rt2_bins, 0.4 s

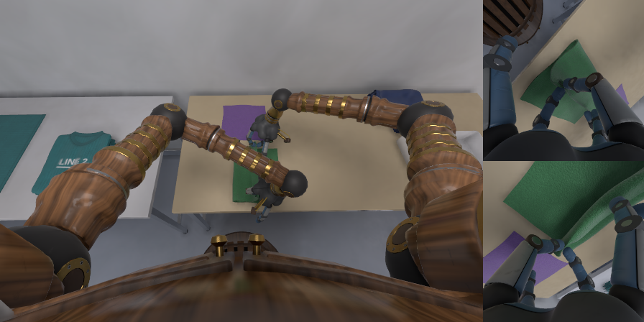R 615 -92 894, -9 29 -95, -6 95 30, 2, tips 0 -11 175, 116 0 177, 0 11 174, -115 0 177. L 371 -81 894, 22 30 -93, -6 95 30, 2, tips 0 12 174, 115 0 177, -1 -9 172, -116 0 177. Base. Camera 102 -5 1704, 47 -1 -89, -3 -100 0

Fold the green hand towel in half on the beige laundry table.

0 127 109 111 134 125 126 255 128 128 128 128 128 128 128 127 128 128 128 128 127 109 111 135 128 128 255 128 128 128 128 128 128 128 128 128 128 128 128 128 128 128
